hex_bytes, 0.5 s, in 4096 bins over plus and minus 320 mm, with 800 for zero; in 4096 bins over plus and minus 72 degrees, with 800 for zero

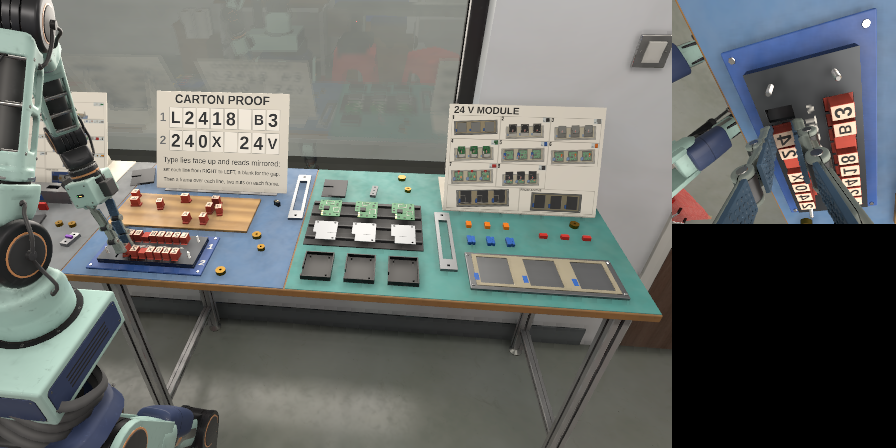R -549 700 894, 22 96 -16, 13 13 98, 20. Base. Camera 746, -1 59 81, 100 2 0

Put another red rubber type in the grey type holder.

7E67F481A74C92E809EC5800800800
